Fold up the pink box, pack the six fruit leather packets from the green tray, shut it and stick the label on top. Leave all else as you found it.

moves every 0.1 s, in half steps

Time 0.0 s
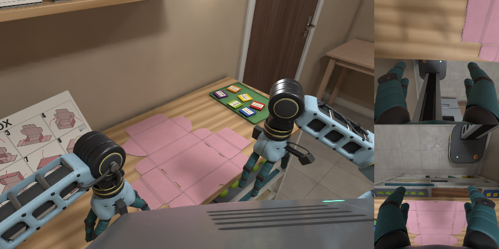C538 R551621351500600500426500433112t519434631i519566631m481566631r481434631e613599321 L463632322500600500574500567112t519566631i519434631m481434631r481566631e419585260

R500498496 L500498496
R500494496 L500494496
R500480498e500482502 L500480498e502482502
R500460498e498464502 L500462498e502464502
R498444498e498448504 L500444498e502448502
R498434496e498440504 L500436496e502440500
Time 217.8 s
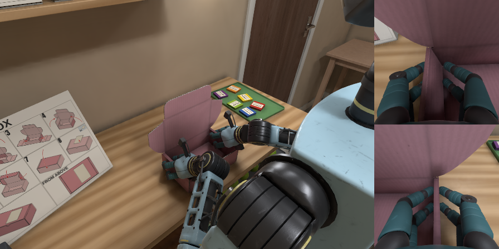C538 R530654424451562561578500563005t519489631i519510631m481511631r481490631e631637394 L489657391445561557577510563026t519520631i519478632m481480631r481520631e501639287

L498492498507502493500i500508498
L498486496509502491500
L498482496511500491500
L499482494509502493500i500508498
L497484494507502495500
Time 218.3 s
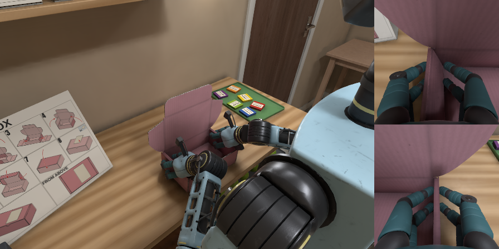C538 R530654424451562561578500563005t519489631i519510631m481509630r481489631e631637393 L489655391448561560577502564026t519520631i519478632m481478632r481521631e501639285

L497484492507502495500i500509497m500504500
L495486491
Li500509497m500505499
L498494496r500497500
Lm500501499r500497499
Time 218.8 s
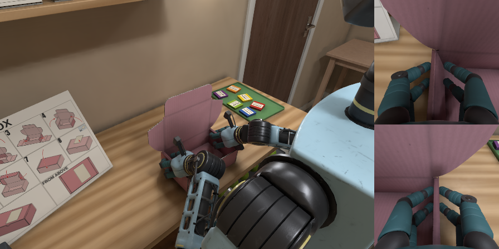C538 R530654424451562561578500563005t519489631i519510631m481509630r481488631e631637393 L488653390450561561577499564021t519520631i519483630m481481631r481521632e500639284

Lt500495500i500502500m500506500r500498500
Li500499501r500499500
Lt500495500i500498501m500500499
Lt500494500m500499499r500499499
Lt500495500
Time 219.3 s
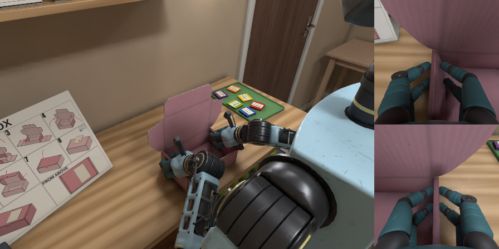C538 R530654424451562561578500563005t519489631i519510631m481509630r481488631e631637394 L488653390450561562577499563014t519513631i519482631m481482631r481522632e500639283

Lt500494500
Rt500507497m500490495r500515493 Lt500494500
Lt500497499i500505499m500505499r500495499
Lt500495497i500510497m500511497r500489497
Lt500491495i500516494m500516494r500484495
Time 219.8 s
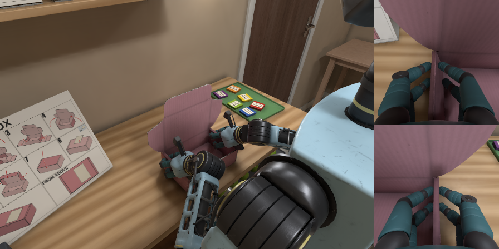C538 R530654424451562561578500563005t519489630i519510631m481509630r481489631e631637394 L488653390450561562577499563010t519510631i519484631m481483631r481519631e500639283

Lt500490495i500515494m500516494r500486495
Lt500489495m500514494r500489496
Li500511496m500513495r500493497
Lt500489495
Lr500494498
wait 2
L502504500500500500500
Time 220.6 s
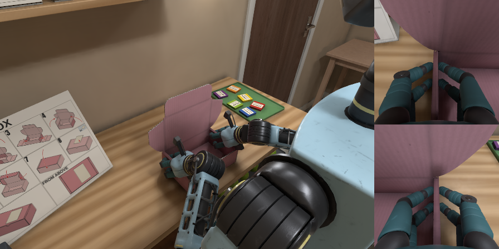C538 R530654424451562561578500563005t519489630i519510631m481510630r481489630e631637394 L488653390450561562577500563004t518508630i519488630m481487630r481510629e500639283

L502508500500500502500
L502514500498500502500
L502514500498500504500
L504514500498500504500
L504516500498500504500e496500504
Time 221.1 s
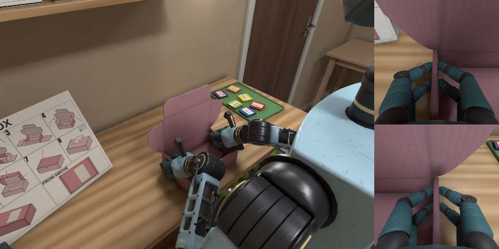C538 R530654424451562562578500563005t519489630i519510631m481510630r481489630e631637394 L488655390449561561577502563004t519507630i519487630m481487630r481510628e500639284

L504520500496500504500e496500504
L504522500496500504500
L504524500496500504500t500491496i500514494m500513495r500494497
L504526500496500504500
hold
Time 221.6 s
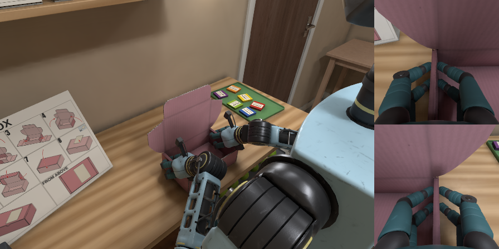C538 R530654424451562562578500563005t519489630i519510631m481510630r481489630e631637394 L488656390447561559577506563004t519506630i519486630m481487630r481508628e500639285

hold
hold
hold
hold
hold
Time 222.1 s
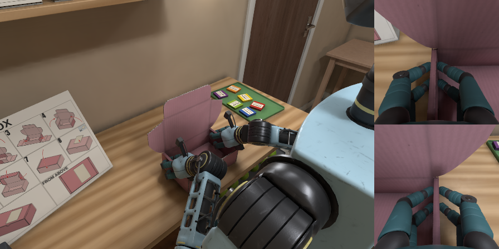C538 R530654424451562562578500563005t519489630i519510631m481510630r481489630e631637394 L488656390447562558577507563004t519506630i519486630m481487630r481508628e500639286

hold
L502522500
L500524498502500502500t499495498i500511496m500509497r500498499
Ri500488495m500488495r500513495 L500526498t499496498i500509497m500507497r500501500
L500528498t499497499i500507498m500505498r500503501
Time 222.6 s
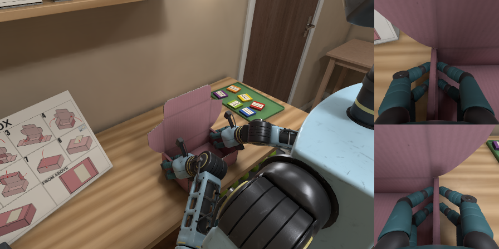C538 R530654424451562562578500563005t519489630i519510631m481510630r481489631e631637394 L488656390447562558577507563005t519506630i519485630m481487630r481509628e500639286

Lt499498499i500506498m500504499r500503501
Lt500499500i500505499m500503500r500504502
Li500505499m500503499
Li500505499m500503499r500503501
Li500505498m500503499
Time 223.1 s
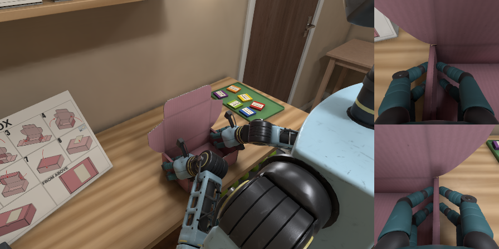C538 R530654424451562561578500563005t519489630i519510631m481510630r481489631e631637394 L489658390447564556576508564007t519506630i519483631m481485631r481514630e501639287

L494514499508504505500t499500500r500502500
Lm500503499
Lt500501500i500505499
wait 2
L496510500t500501501i500504499m500502500r500501501
L498508500t500507501i500500499m500498500r500503501
L498504502508504503500t500513501i500497500m500495500r500506501
L498500502t500510501i500499500m500497500r500503501
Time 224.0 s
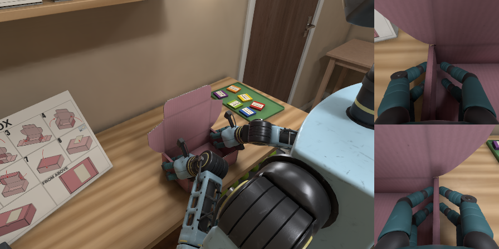C538 R530654424451562561578500563005t519489630i519510631m481510630r481489631e631637394 L489658390447563556577508564020t519516631i519480631m481481631r481519631e501639287

L498496500510502501500t500509500i500496500m500494500r500505501
L496490498508502499500i500496499m500496500r500504500
L496488496508502499500i500496499
L496486496506502497500i500499500
L497488494506502497500
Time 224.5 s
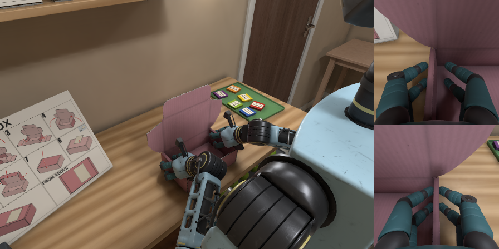C538 R530654424451562561578500563005t519489630i519510631m481510630r481489631e631637394 L488656390448561559577504564030t519523631i519476631m481477631r481523631e500639285

L496488496
Ri500487494r500514493 L496490496504502496500
L498490496
L498494496502500498500
L500496498
